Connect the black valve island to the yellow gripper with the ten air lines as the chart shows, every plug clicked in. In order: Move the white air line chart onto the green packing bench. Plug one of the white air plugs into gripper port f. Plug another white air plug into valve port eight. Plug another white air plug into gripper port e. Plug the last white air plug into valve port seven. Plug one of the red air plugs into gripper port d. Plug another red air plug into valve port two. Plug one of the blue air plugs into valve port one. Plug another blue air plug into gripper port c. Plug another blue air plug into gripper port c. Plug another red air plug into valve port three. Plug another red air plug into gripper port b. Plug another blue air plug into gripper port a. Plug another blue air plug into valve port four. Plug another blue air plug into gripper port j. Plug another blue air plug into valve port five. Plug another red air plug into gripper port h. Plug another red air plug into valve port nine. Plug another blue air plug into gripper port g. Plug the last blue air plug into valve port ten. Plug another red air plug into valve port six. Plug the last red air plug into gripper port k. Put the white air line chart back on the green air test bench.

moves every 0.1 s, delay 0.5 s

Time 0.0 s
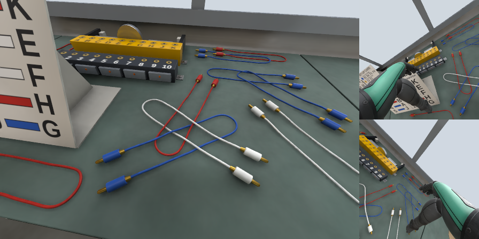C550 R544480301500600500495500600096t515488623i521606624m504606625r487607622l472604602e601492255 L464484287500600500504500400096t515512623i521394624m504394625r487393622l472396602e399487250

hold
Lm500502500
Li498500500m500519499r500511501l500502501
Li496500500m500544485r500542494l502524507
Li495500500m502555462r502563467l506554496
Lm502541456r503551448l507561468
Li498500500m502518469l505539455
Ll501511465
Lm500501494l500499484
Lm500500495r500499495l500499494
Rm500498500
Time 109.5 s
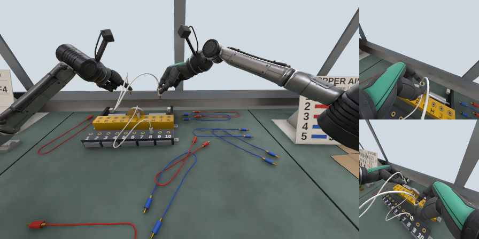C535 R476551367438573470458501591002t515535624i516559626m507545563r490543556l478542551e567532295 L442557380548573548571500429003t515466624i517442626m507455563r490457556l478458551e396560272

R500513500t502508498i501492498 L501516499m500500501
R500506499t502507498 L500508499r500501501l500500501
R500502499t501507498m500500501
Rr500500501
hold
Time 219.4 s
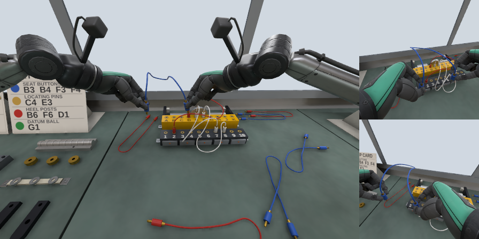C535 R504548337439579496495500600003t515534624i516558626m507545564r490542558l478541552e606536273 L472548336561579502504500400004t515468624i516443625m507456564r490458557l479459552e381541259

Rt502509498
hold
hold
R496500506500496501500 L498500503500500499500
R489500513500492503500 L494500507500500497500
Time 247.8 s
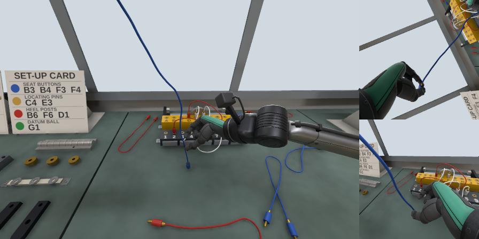C535 R504573322433574496495501600022t515521625i515572626m506544574r491541566l479539559e615544262 L465480318436534569426500432004t515468624i516444626m507455563r490457556l478458551e403496264

hold
hold
hold
hold
hold
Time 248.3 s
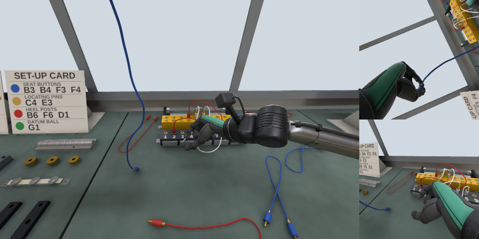C535 R504573322433574496495501600022t515521625i515572626m506544574r491541566l479539559e615544262 L465480318436534569426500432004t515468624i516444626m507455563r490457556l478458551e403496264

hold
hold
hold
hold
hold
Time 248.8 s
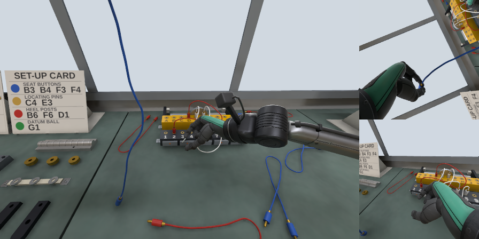C535 R504573322433574496495501600022t515521625i515572626m506544574r491541566l479539559e615544262 L465480318436534569426500432004t515468624i516444626m507455563r490457556l478458551e403496264

hold
hold
hold
hold
hold
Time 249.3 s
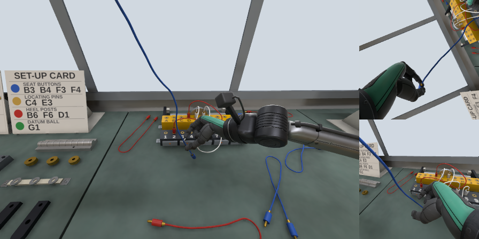C535 R504573322433574496495501600022t515521625i515572626m506544574r491541566l479539559e615544262 L465480318436534569426500432004t515468624i516444626m507455563r490457556l478458551e403496264

hold
hold
hold
hold
hold
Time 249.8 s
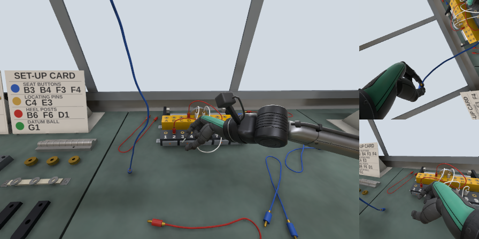C535 R504573322433574496495501600022t515521625i515572626m506544574r491541566l479539559e615544262 L465480318436534569426500432004t515468624i516444626m507455563r490457556l478458551e403496264

hold
hold
hold
hold
hold
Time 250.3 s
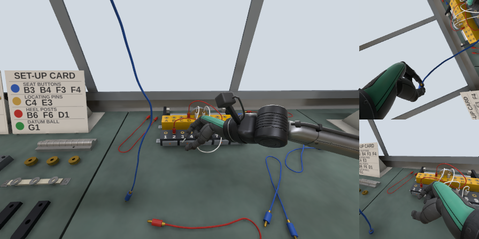C535 R504573322433574496495501600022t515521625i515572626m506544574r491541566l479539559e615544262 L465480318436534569426500432004t515468624i516444626m507455563r490457556l478458551e403496264

hold
hold
hold
hold
hold
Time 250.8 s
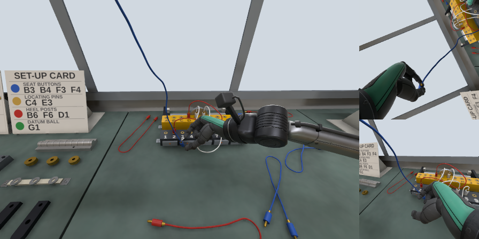C535 R504573322433574496495501600022t515521625i515572626m506544574r491541566l479539559e615544262 L465480318436534569426500432004t515468624i516444626m507455563r490457556l478458551e403496264

hold
hold
hold
hold
hold
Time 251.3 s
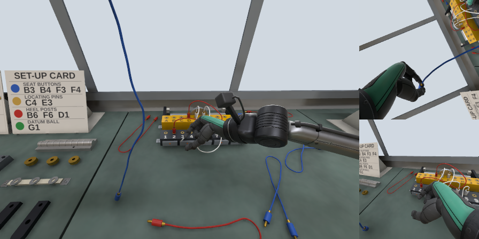C535 R504573322433574496495501600022t515521625i515572626m506544574r491541566l479539559e615544262 L465480318436534569426500432004t515468624i516444626m507455563r490457556l478458551e403496264

hold
hold
hold
hold
hold
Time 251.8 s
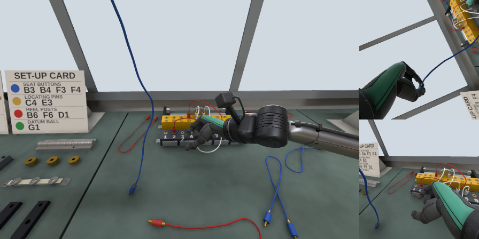C535 R504573322433574496495501600022t515521625i515572626m506544574r491541566l479539559e615544262 L465480318436534569426500432004t515468624i516444626m507455563r490457556l478458551e403496264

hold
hold
hold
hold
hold
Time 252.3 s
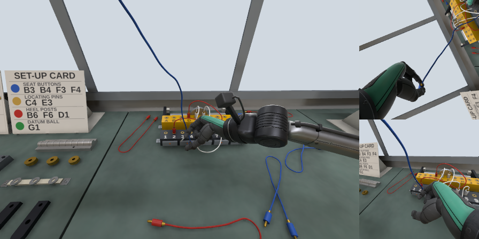C535 R504573322433574496495501600022t515521625i515572626m506544574r491541566l479539559e615544262 L465480318436534569426500432004t515468624i516444626m507455563r490457556l478458551e403496264

hold
hold
hold
hold
hold
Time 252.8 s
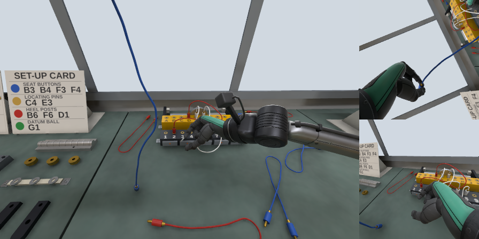C535 R504573322433574496495501600022t515521625i515572626m506544574r491541566l479539559e615544262 L465480318436534569426500432004t515468624i516444626m507455563r490457556l478458551e403496264

hold
hold
hold
hold
hold
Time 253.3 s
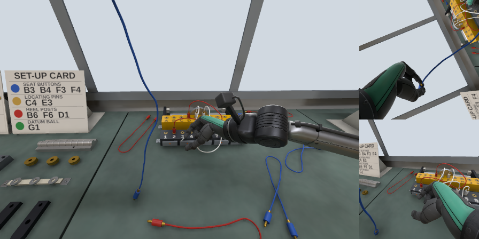C535 R504573322433574496495501600022t515521625i515572626m506544574r491541566l479539559e615544262 L465480318436534569426500432004t515468624i516444626m507455563r490457556l478458551e403496264

hold
hold
hold
hold
hold
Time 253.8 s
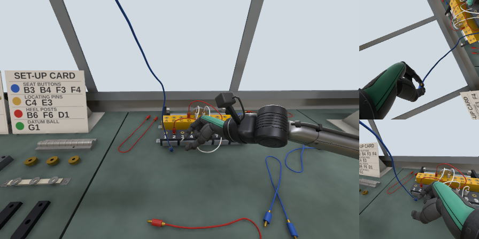C535 R504573322433574496495501600022t515521625i515572626m506544574r491541566l479539559e615544262 L465480318436534569426500432004t515468624i516444626m507455563r490457556l478458551e403496264

hold
Lt503485495
hold
hold
hold
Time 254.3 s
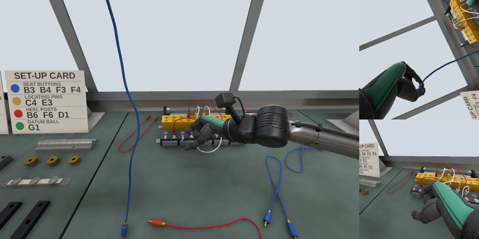C535 R504573322433574496495501600022t515521625i515572626m506544574r491541566l479539559e615544262 L465480318436534569426500432004t515468624i516444626m507455563r490457556l478458551e403496264

hold
hold
hold
hold
hold
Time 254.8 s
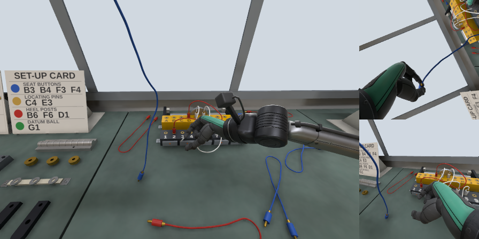C535 R504573322433574496495501600022t515521625i515572626m506544574r491541566l479539559e615544262 L465480318436534569426500432004t516468624i516444626m507455563r490457556l478458551e403496264

hold
L500502500
L500505500
hold
L500501499
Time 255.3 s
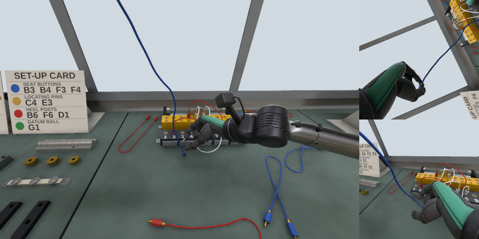C535 R504573322433574496495501600022t515521625i515572626m506544574r491541566l479539559e615544262 L465480318436534569426500432004t516468624i516444626m507455563r490457556l478458551e403496264

hold
hold
hold
hold
hold
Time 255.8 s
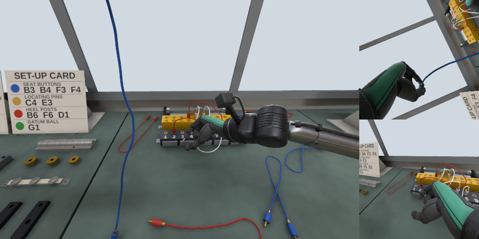C535 R504573322433574496495501600022t515521625i515572626m506544574r491541566l479539559e615544262 L465481318436534569426500433004t516468624i516444626m507455563r490457556l478458551e402497264

hold
hold
hold
hold
hold
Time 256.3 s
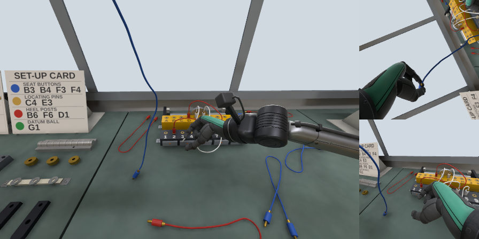C535 R504573322433574496495501600022t515521625i515572626m506544574r491541566l479539559e615544262 L465481318436534569426500432004t516468624i516444626m507455563r490457556l478458551e402497264

hold
hold
hold
Lt501485495
hold
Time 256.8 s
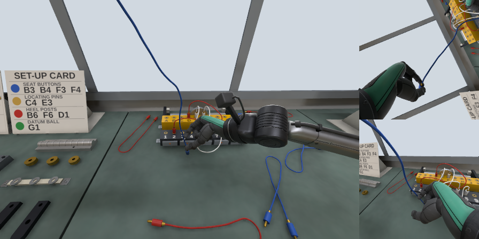C535 R504573322433574496495501600022t515521625i515572626m506544574r491541566l479539559e615544262 L465481318436534569426500432004t516468624i516444626m507455563r490457556l478458551e402497264

hold
hold
hold
hold
hold
